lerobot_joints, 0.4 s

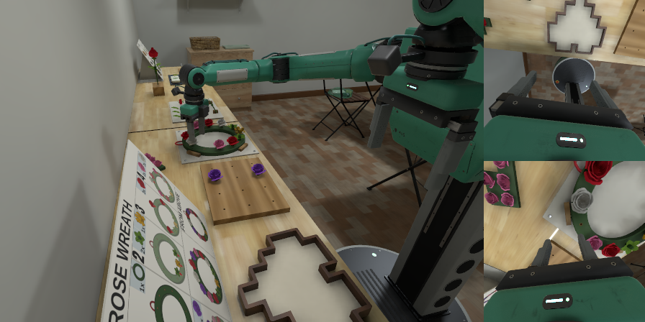R joints 73 51 -70 77 77 -93 62, 677 -422 109, 1 -1 -100, -62 -79 0, 54. L joints 106 52 -80 128 -67 102 -100, 408 199 327, 0 0 -100, 0 -100 0, 110. Torso joints 576. Camera 715 477 520, -19 -84 -51, -98 22 1
{"right_j1.pos": 72.5, "right_j2.pos": 51.2, "right_j3.pos": -70.3, "right_j4.pos": 76.9, "right_j5.pos": 77.5, "right_j6.pos": -92.6, "right_j7.pos": 61.6, "right_grip.pos": 49, "left_j1.pos": 106.4, "left_j2.pos": 51.6, "left_j3.pos": -79.6, "left_j4.pos": 128.0, "left_j5.pos": -67.3, "left_j6.pos": 101.6, "left_j7.pos": -100.3, "left_grip.pos": 100, "t1.pos": 576.2}

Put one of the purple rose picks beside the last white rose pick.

{"right_j1.pos": 72.2, "right_j2.pos": 46.8, "right_j3.pos": -72.6, "right_j4.pos": 86.9, "right_j5.pos": 77.3, "right_j6.pos": -93.2, "right_j7.pos": 63.4, "right_grip.pos": 49, "left_j1.pos": 106.4, "left_j2.pos": 51.6, "left_j3.pos": -79.6, "left_j4.pos": 128.0, "left_j5.pos": -67.3, "left_j6.pos": 101.6, "left_j7.pos": -100.3, "left_grip.pos": 100, "t1.pos": 576.2}
